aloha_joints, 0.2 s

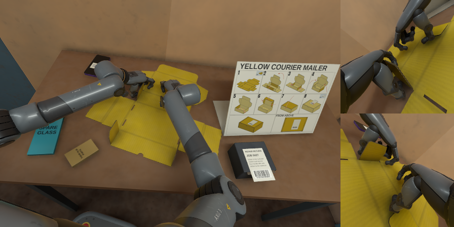R joints 34 33 -42 80 43 -38 5, 691 -117 14, 18 12 -98, 82 53 21, 29, tips 17 15 108, 27 78 109, 6 44 75, -13 40 67. L joints 35 13 -37 71 25 -42 9, 690 1 10, 18 -12 -98, -82 54 -21, 29, tips 18 -15 108, 27 -78 109, 6 -44 75, -13 -40 66. Torso joints 645. Base. Camera 128 -215 654, 60 8 -80, 27 -96 11
[0.615, 0.224, -0.651, 1.240, 0.434, -0.737, 0.152, 0.30, 0.018, -0.015, 0.108, 0.027, -0.078, 0.109, 0.006, -0.044, 0.075, -0.013, -0.040, 0.066, 0.593, 0.570, -0.724, 1.390, 0.745, -0.661, 0.095, 0.31, 0.017, 0.015, 0.108, 0.027, 0.078, 0.109, 0.006, 0.044, 0.075, -0.013, 0.040, 0.067, 0.645, 0.000, 0.000, 0.000]

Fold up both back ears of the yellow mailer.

[0.612, 0.225, -0.650, 1.244, 0.430, -0.737, 0.153, 0.30, 0.017, -0.015, 0.107, 0.027, -0.078, 0.109, 0.006, -0.044, 0.074, -0.013, -0.040, 0.066, 0.591, 0.572, -0.724, 1.391, 0.749, -0.656, 0.089, 0.30, 0.017, 0.015, 0.108, 0.027, 0.078, 0.109, 0.006, 0.044, 0.074, -0.013, 0.040, 0.066, 0.645, 0.000, 0.000, 0.000]
